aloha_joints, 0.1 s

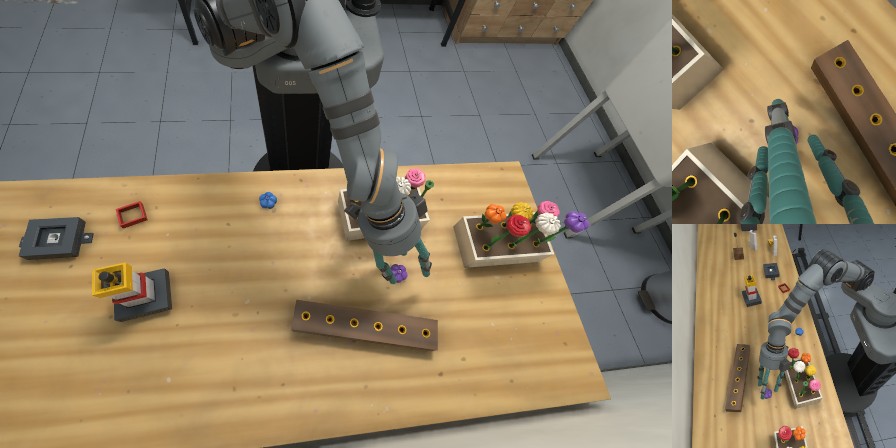R joints 54 -84 48 89 30 27 -99, 583 198 68, 22 40 -89, 97 -5 22, 66. Torso joints 713. Base. Camera 764 -32 730, -40 12 -91, 10 99 9
[0.951, -1.468, 0.833, 1.561, 0.518, 0.469, -1.719, 0.51, 0.713, 0.000, 0.000, 0.000]

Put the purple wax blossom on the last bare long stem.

[0.942, -1.466, 0.861, 1.552, 0.523, 0.450, -1.712, 0.51, 0.713, 0.000, 0.000, 0.000]
